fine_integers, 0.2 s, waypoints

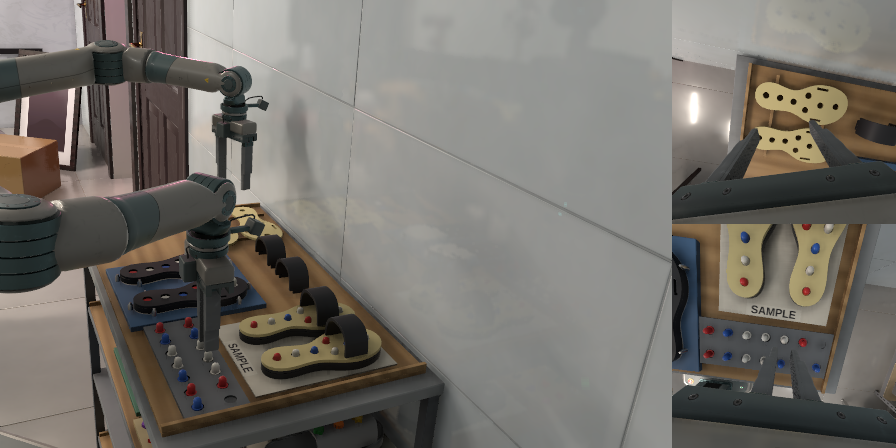R 476 -474 88, 0 1 -100, -1 -100 -1, 22. L 746 179 135, 0 0 -100, 32 -95 0, 90. Base. Camera 173 -1457 726, 44 81 -38, 89 -45 7
47620,-47446,8802,-31301,196,-58,2182,74589,17948,13515,30983,5103,24,8987,0,0,0

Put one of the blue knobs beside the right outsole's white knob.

43545,-55470,5802,-31413,12,24,2182,74577,17997,13552,31026,4886,35,8987,1,5,0
